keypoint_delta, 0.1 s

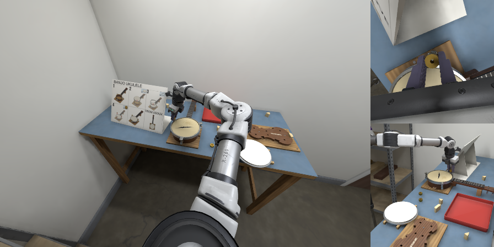R -75 507 640, -23 97 12, 46 0 89, 22. Base. Camera 599, 0 66 75, 100 0 0

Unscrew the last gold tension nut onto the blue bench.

R503499516513500487473500452 B500500500
